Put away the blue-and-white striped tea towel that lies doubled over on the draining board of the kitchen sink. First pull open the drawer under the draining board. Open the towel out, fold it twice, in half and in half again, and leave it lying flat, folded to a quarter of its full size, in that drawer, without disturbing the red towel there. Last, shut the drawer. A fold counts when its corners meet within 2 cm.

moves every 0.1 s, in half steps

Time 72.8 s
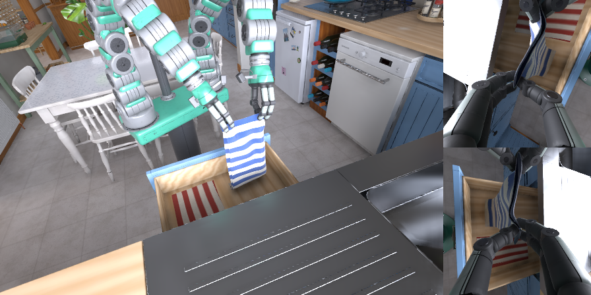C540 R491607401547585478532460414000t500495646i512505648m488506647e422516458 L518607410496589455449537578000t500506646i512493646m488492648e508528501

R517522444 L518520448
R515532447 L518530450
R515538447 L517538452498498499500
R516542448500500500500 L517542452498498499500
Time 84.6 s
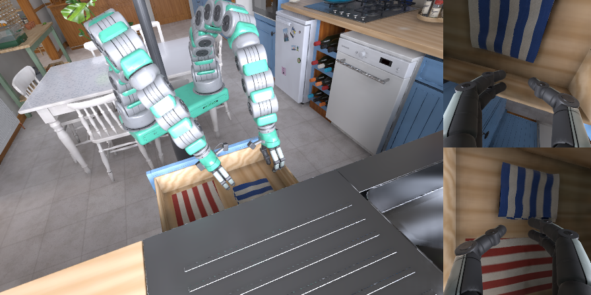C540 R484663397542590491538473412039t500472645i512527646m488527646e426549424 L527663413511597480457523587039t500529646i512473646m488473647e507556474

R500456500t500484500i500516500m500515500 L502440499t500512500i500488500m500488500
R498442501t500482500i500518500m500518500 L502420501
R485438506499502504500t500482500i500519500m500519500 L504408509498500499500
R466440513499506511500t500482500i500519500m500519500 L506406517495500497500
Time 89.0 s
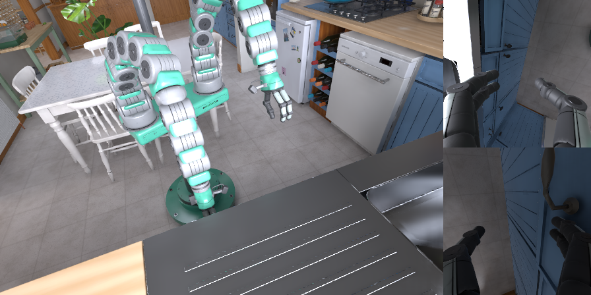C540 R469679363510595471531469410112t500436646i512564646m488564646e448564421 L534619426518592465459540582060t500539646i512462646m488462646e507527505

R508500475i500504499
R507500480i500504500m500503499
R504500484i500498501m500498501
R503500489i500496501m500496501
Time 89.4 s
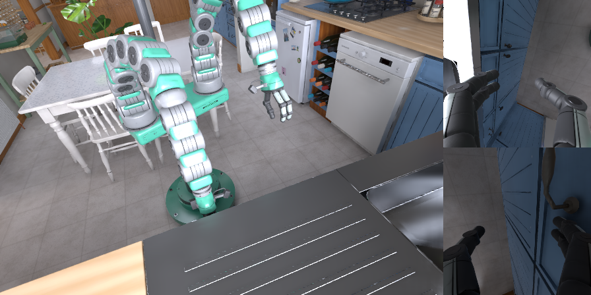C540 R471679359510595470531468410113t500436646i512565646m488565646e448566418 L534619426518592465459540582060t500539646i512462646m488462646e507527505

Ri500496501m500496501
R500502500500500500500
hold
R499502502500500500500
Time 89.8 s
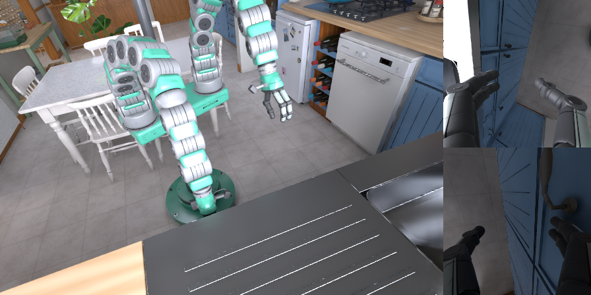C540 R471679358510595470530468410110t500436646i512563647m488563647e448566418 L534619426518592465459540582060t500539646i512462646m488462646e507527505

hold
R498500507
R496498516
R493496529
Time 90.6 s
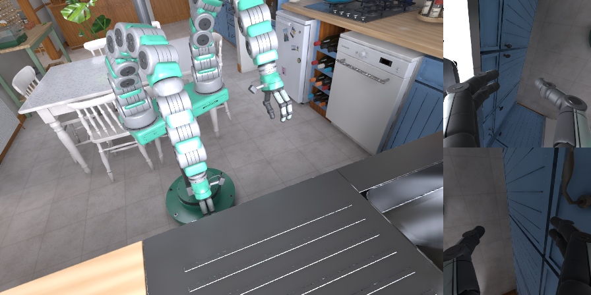C540 R466675372510595470531469410110t500436646i512563647m488563647e446559426 L534619426518592465459540582060t500539646i512462646m488462646e507527505

R476460574507500502500
R480454567505500503500
R480460559505502503500
R484470543
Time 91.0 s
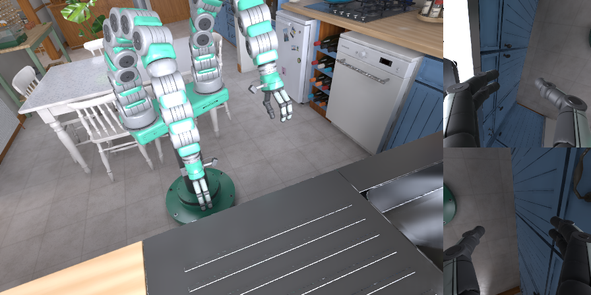C540 R462667386510596473530471409110t500436646i512563647m488563647e443549437 L534619426518592465459540582060t500539646i512462646m488462646e507527505

R491480527502500501500
R495492514
hold
R500500500
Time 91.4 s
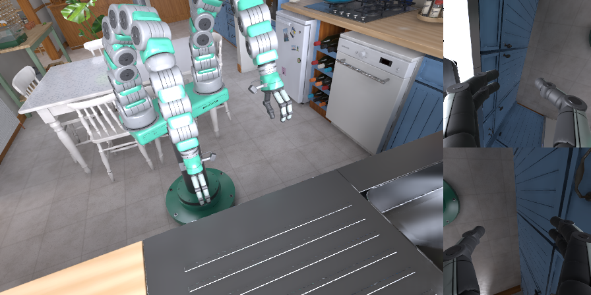C540 R461665389509596474531472409110t500436646i512563647m488563647e442546441 L534619426518592465459540582060t500539646i512462646m488462646e507527505

hold
hold
hold
hold
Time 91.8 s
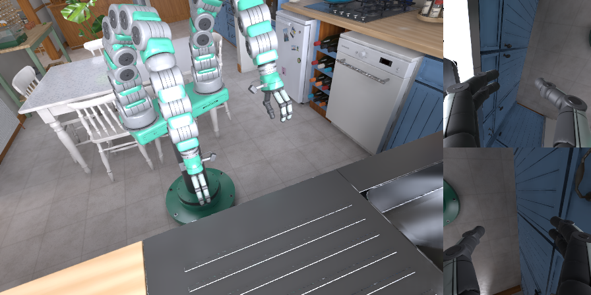C540 R461665389509596474531473409110t500436646i512563647m488563647e442546441 L534619426518592465459540582060t500539646i512462646m488462646e507527505

hold
hold
hold
hold
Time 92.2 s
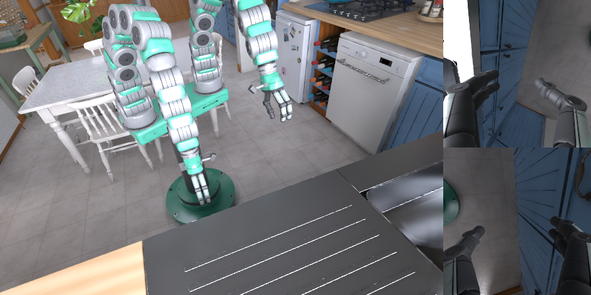C540 R461665389509596474531473409110t500436646i512563647m488563647e442546441 L534619426518592465459540582060t500539646i512462646m488462646e507527505

done
